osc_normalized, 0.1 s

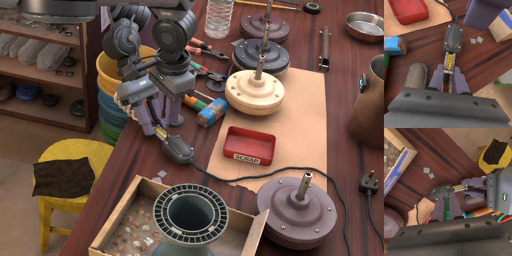R 474 52 113, 0 0 -100, -76 65 0, 13. L 431 103 22, 52 -37 -77, -58 -81 0, 25. Camera 642 -720 782, -11 74 -66, 97 23 9

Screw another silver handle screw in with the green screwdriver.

[0.001, 0.005, 0.014, -0.003, 0.002, 0.327, 0.99, 0.000, 0.000, 0.000, 0.000, 0.000, 0.000, 1.00]
